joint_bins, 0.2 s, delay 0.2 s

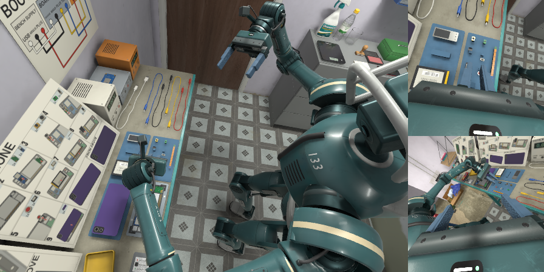R joints 56 54 -17 117 -64 80 9, 396 -154 338, 17 86 -48, 82 -40 -41, 110. L joints 68 44 -72 90 -84 59 -36, 540 114 63, 17 -60 -78, -96 -28 1, 18. Torso joints 381. Base. Camera 339 368 750, 10 -52 -85, -91 -39 14

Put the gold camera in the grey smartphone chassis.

128 128 128 128 128 128 128 255 129 109 126 111 123 124 130 42 128 128 128 128
